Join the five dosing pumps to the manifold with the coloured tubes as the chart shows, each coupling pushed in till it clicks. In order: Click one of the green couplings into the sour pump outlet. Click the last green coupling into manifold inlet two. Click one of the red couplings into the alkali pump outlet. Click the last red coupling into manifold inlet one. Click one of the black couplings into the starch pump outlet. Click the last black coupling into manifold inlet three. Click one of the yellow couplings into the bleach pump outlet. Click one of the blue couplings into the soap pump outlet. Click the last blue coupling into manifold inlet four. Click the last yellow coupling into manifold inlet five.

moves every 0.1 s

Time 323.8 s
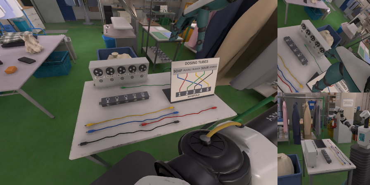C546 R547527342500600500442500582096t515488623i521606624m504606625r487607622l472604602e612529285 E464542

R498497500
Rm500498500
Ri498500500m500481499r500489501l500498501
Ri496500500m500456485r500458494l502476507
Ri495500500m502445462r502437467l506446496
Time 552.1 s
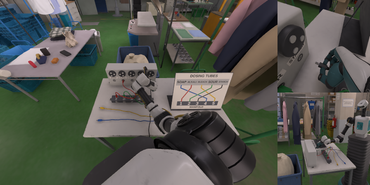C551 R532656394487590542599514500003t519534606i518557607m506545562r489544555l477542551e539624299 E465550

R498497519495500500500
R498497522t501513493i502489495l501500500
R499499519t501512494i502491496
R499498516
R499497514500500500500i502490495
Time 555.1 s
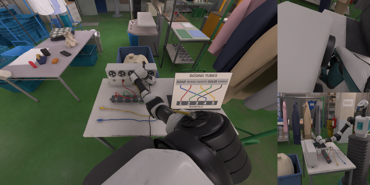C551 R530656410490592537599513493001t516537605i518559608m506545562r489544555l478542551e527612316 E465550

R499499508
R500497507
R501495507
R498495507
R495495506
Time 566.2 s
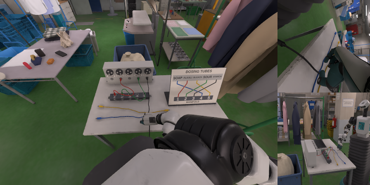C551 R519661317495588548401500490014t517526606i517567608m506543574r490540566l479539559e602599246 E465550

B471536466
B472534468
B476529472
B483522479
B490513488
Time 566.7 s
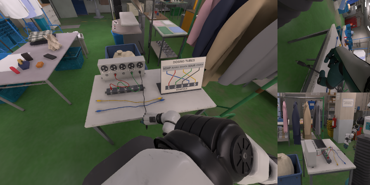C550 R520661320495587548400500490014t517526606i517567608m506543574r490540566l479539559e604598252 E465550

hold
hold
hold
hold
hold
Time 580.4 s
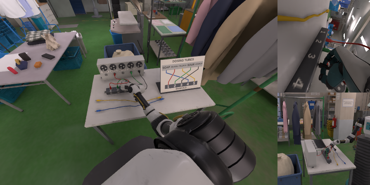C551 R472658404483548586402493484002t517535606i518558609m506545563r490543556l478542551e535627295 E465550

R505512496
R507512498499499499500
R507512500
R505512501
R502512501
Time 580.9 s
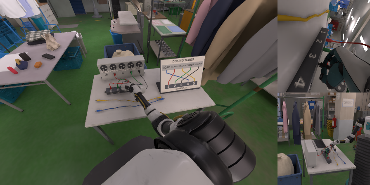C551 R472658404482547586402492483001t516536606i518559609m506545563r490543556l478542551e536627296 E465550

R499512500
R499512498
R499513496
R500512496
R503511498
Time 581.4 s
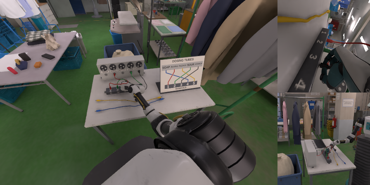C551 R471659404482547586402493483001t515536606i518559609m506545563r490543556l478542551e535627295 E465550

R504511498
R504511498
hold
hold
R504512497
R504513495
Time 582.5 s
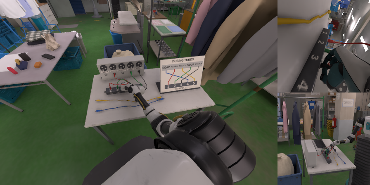C551 R471660404482547586402493483001t514536605i518559609m506545563r490543556l478542551e534627296 E465550

R506512501
R508513500
R509513499
R508514498
R505514498
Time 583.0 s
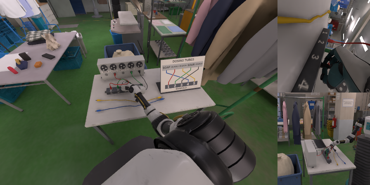C551 R472660404482547586402492483000t514537605i518560609m506545563r490543556l478542551e536627296 E465550

R503514498
hold
hold
R500503499499500499500
R501505497499500498500
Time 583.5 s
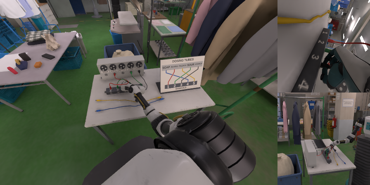C551 R472660404482548586402493484000t514537605i518559609m506545563r490543556l478542551e535627296 E465550

R501504497
R500502497
hold
R500502497
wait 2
R499498499500500500500
hold
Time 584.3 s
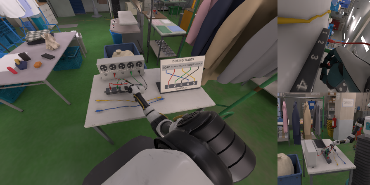C551 R471660403483548586402493484001t515536606i518559609m506545563r490543556l478542551e534627294 E465550

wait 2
R500500498t505521487i505476483l500500501
R500501497t504512493i503486490m500499504r500498502
R500502497499499499500t503499499i500501496m500500507r500499504l501498505
R500502497t502492500i499509498m500501508r500498505l501498508
R500502497t502491501i499510499m500500508r500499504
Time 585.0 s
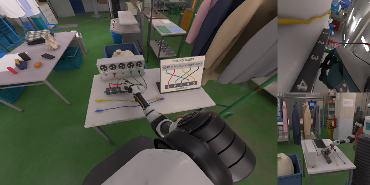C551 R471660403482548586402494483002t516535605i518560608m506544568r490542559l478540554e534627294 E465550

Rt501491502i499508501m500498504r500500502
Rt501497501i500502501m500499503r500500502
Rm500500502r500500502
Rt500501500i500499500m500501502r500500502
Rr500500502
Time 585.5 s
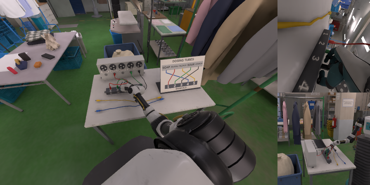C551 R471661402482549586402494483014t518526607i517568608m507543573r490541564l478540559e534627294 E465550

Rm499501502r500500502
Rm499501502
R500497498r500499501
R501494493m500500502
R502488487
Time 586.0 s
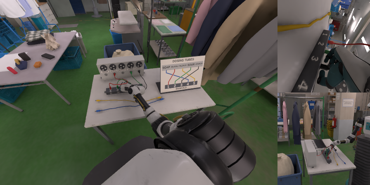C551 R472659400482549586402494483014t518527607i517568608m506544575r490540566l478540559e535628292 E465550

R503477481m500500499
R505469476
R505462474
R504467479
R502480488
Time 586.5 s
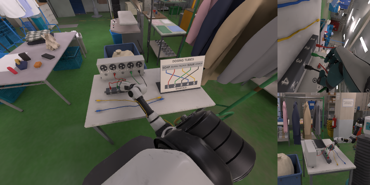C551 R474644390482549586402494483014t518527607i517568608m506544574r490540566l478540559e540631284 E465550

hold
hold
hold
hold
R501498490
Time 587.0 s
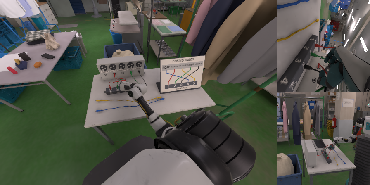C551 R474644389482549586402494483014t518527607i517568608m506544574r490540566l478540559e541631283 E465550

R502498479
R505495468
R506489464
R504475475
R501461492
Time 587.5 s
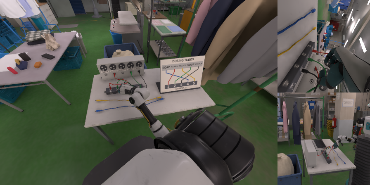C551 R476637376482549586402494483014t518527607i517568608m506544574r490540566l478540559e544633273 E465550

R497458511
R494464524500500500500
R494472527
R495478523
R496483517
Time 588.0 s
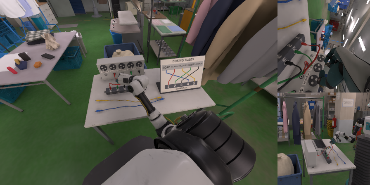C551 R474621387482549586402494483014t518527607i517568608m506544574r490540566l478540559e541630287 E465550

R497486513
R498491506
R499496501
hold
hold
B502501503
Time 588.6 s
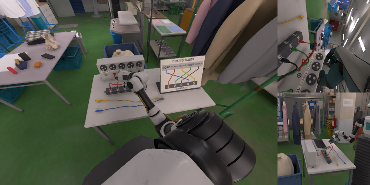C551 R474619389482549586402494483014t518527607i517568608m506544574r490540566l478540559e540628291 E465550

B508504513
B516508527
B524512541
B531516553
B536519563
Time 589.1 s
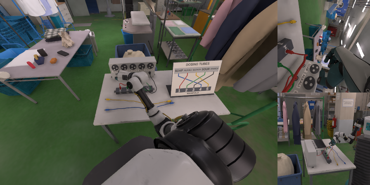C551 R473619390482548586402494483014t518527607i517568608m506544574r490540566l478540559e538628292 E465550

B539521569
B541522571
B541523572
B539522569
B536520563
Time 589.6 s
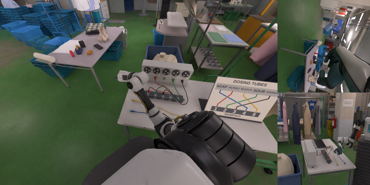C551 R474619389482549586402494483014t518527607i517568608m506544574r490540566l478540559e539628290 E465550

B531516553
B525513543
B517509530
B509504516
hold
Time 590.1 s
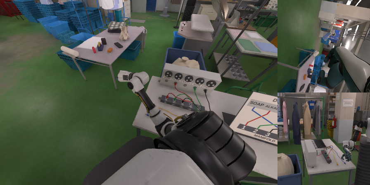C551 R475619389483549586402494483014t518527607i517568608m506544574r490540566l478540559e542628290 E465550

hold
hold
hold
hold
hold
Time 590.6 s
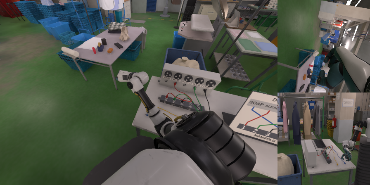C551 R474619389482548586402494483014t518527607i517568608m506544574r490540566l478540559e540628291 E465550

hold
hold
hold
E490499
E465497
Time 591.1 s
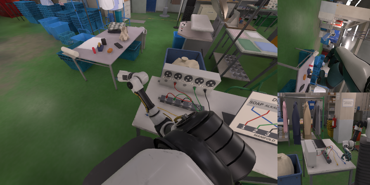C551 R472619389481548586402494482014t518527607i517568608m506544574r490540566l478540559e539628291 E464550

E432493
E402490
E386488
E387488
E407490
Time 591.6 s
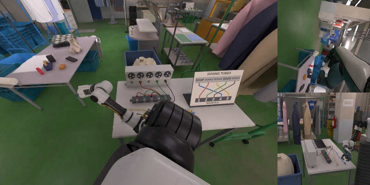C548 R402620356444548567422494438014t518527607i517568608m506544574r490540566l478540559e507629301 E436547

E441494
hold
hold
hold
hold
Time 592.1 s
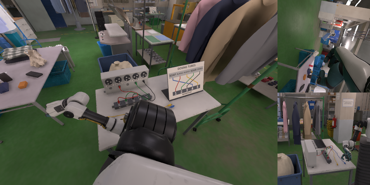C546 R378620332431548554436494424014t518527607i517568608m506544574r490540566l478540559e492630300 E424546

hold
hold
R509503501492506499500
R517507503483512498500
R522510503479515498500
R524511504479516498500
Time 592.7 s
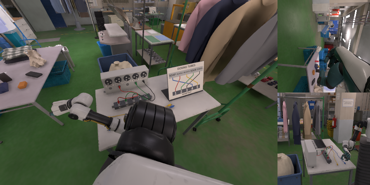C546 R386625334441563551424479439014t518527607i517568608m506544574r490540566l478540559e498630301 E424546

R524511504479517499500
R524511504479517499500
R523511504480517499500
R523512504480517499500
R523512503480518499500
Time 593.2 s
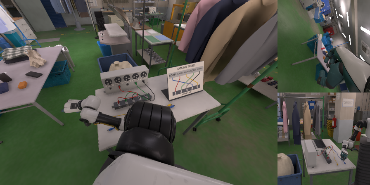C546 R399632336457581539410463476014t518527607i517568608m506544574r490540566l478540559e510631303 E424546

R524512504480518499500
R524512504480518499500
R524512504481519500500
R524513503481520500500
R524513503482520500500
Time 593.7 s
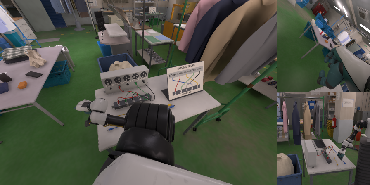C546 R412640337467592521410463522014t518527607i517568608m506544574r490540566l478540559e523629305 E424546

R524513504482520501500
R523513504482520501500
R524513503482520501500
R524513503483521501500
R524514503484521501500
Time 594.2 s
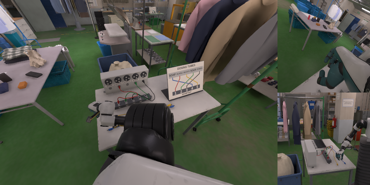C546 R425648339469595502427475564014t518527607i517568608m506544574r490540566l478540559e535624308 E424546

R524514503484521502500
R525514503484522502500
R526515504485523502500
R525516504486523503500
R525517504486522503500
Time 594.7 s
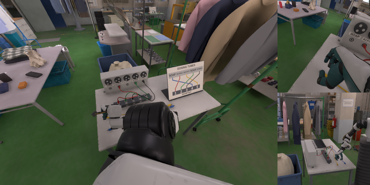C546 R439656341462592489460494591014t518527607i517568608m506544574r490540566l478540559e546618310 E424546

R525519504487522502500
R524520505489520502500
R514520503493513501500
R505518500
R500511499499501500500
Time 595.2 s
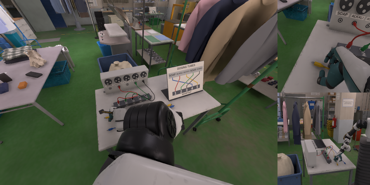C546 R447666342457589487483506598014t518527607i517568608m506544574r490540566l478540559e551616307 E424546

hold
hold
hold
hold
R498499499
R497499500
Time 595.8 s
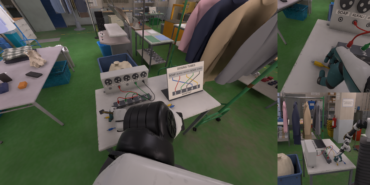C546 R447667342456589486482507598014t518527607i517568608m506544574r490540566l478540559e551616307 E424546

hold
hold
hold
R489504502501501500500
R480509504502501500500
R483513503
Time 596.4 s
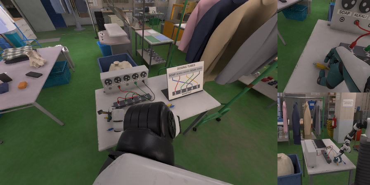C546 R443669344456589488483505598014t518527607i517568608m506544574r490540566l478540559e546621303 E424546

R493514501
R499512500
R500508499
R500504499
R500503499500500500500
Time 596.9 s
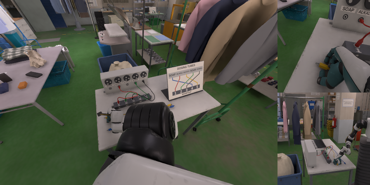C546 R441674344456589488483504598014t518527607i518568607m506544574r490540566l478540559e543624300 E424546

hold
Rm501500501
Rt500505499i500496501
Rm500500501
Ri500496501
Rt500502500i500496501
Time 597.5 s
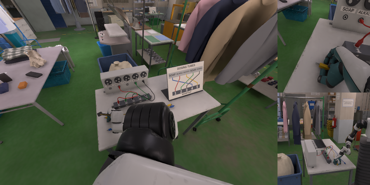C546 R441674345456589489483504598009t518531606i518565607m506544574r490540566l478540559e543624300 E424546

Ri500496500
Rt500501500i500496500
Rt500497500i501496501
Ri501496501
Rt500504498i500498499
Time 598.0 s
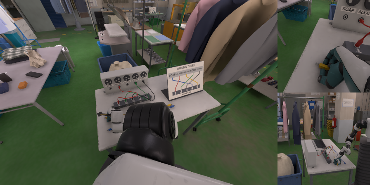C546 R441674345456589489483504598007t518530606i519559607m506544574r490540566l478540559e543624300 E424546

Rt501514494i501491494m500500497r500501498l501500498
Rt502522489i503484489r500500497
Rt503521488i504482489m500500497r500500497l501500497
R500500499t503522488i504482489m500500497r500500497
R500497499m500500497r500500497l500500498
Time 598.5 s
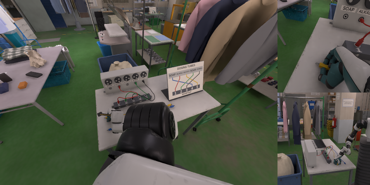C546 R441674344456589488483504598002t518534605i519558605m506544570r490540563l479540556e543624300 E424546

R500492500m500500497r500500497l500500498
R499485500t502520488i504483490m500500497r500500497l500501498
R499479499t502515492i503486493m500500497r500501497l500501498
R499475499t501511494i502490495m500500497r500501497l500501498
R499473499t501509495i502492496m500500497r500501497l500501498
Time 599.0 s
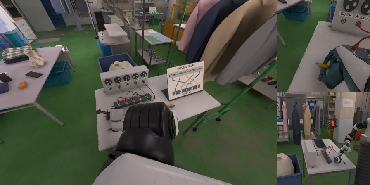C546 R441666344456589488483505598002t517534606i519558606m506544565r490541558l478541553e545621305 E424546

R499482499m500500497r500501498l500501498
Rm500501498r500501499
hold
Rr499502499
R500497499501500499500
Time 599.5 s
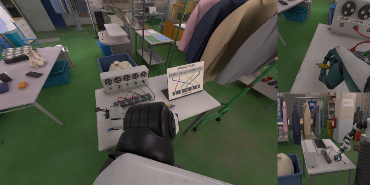C546 R441662344456589488483505598003t517534606i520558607m506545562r490542556l478542551e546619308 E424546

R505488501504502497500
R512477504509505495500
R519465508514508492500
R525457510517510489500t502512493i501490495
R529453514519511488500t502515492i501488494
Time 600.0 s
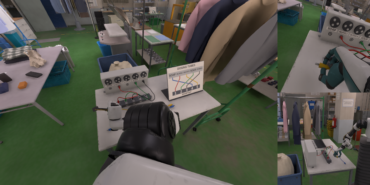C546 R450649348466594509493488599003t517534606i520558606m506545562r489543556l478542551e547618309 E424546

R530454518521511487500t503517490i502486492
R529458523522511486500t503519488i503484490
R527463528522511485500t504521486i504482489
R524469532522511484500t503522486
R523474535521512483500
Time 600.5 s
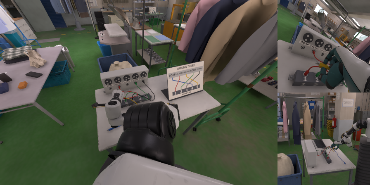C546 R467628363495588548504452588002t518535606i519558606m506545562r489543556l478542551e547611319 E424546

R522477539520513483500
R520480544519514485500
R515489552514515490500
R510498557507516497500
R506508554499516506500
